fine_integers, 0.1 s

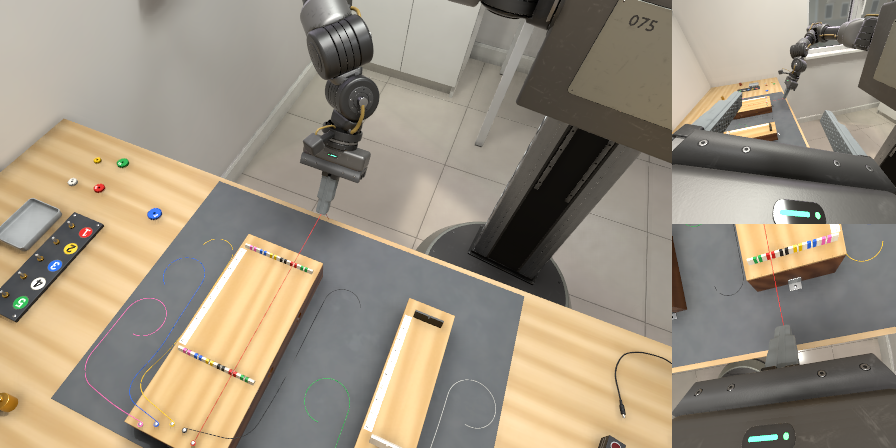R 449 -398 879, 50 6 -86, 13 -99 0, 0. L 465 151 1140, -6 -100 -7, -94 8 -32, 110. Camera 880 -149 1536, -51 -26 -82, -51 86 4
44939,-39770,87903,-29960,-1941,-8094,0,46485,15102,114023,10224,-15275,13611,11000

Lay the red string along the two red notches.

44854,-39703,86406,-29903,-2012,-8173,0,46450,15091,114049,10217,-15280,13616,11000
